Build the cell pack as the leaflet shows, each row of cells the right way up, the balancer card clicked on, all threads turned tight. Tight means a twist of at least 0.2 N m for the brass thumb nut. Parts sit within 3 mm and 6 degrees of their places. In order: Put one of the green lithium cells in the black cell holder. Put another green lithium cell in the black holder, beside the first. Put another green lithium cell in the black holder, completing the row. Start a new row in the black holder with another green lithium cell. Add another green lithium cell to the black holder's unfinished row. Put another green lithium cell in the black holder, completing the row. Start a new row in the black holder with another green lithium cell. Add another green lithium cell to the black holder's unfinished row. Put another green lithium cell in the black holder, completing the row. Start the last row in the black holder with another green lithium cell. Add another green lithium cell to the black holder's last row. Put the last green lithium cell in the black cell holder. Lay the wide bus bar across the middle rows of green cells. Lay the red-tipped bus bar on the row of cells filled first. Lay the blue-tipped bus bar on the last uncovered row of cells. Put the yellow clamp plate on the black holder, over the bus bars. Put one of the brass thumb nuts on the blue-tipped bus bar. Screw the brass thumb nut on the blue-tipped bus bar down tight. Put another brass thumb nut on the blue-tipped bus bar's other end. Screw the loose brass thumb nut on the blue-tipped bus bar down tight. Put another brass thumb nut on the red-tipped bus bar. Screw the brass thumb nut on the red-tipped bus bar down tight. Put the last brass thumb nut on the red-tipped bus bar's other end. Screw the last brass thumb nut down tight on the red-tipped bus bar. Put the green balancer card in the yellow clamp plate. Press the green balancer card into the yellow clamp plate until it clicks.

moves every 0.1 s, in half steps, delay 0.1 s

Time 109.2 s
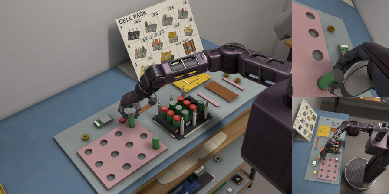C540 R478699451500600500400500510021t512522605i520556606m506555605r491534555l482533550e567647462

R499500497t502509497i499496498m499499498r500500499l500500499
Rt502514495i499494497m499498497r500500497l501500498
R499490497500498500500t502511497i499494498
R501472498t501511497i499491498m500495499l501501498
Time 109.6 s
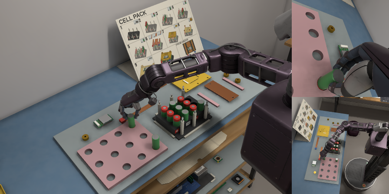C540 R478699451500600500400500510019t512524604i520556606m505555605r491534553l482533549e567647462

R503446499r500500498l501500498
R507424499t501511497i498490498r500500498
R522412505t501512497m500495498r500500498l500500498e520442518
R546412511t502514496i498490497m500495498r500500498l500500498e546444529
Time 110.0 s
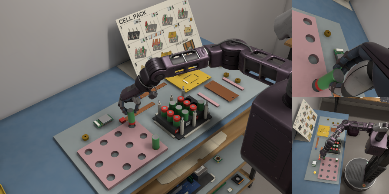C540 R479688451500600500400500509019t512523604i520555606m505555605r491534551l483533546e569640464

R572422523t502516496i498489497m500494498r500501498e566454538
R591440529m500495498r500501498l500501498e584468541
R603462533r500501498e599476540
R607474533t502516495
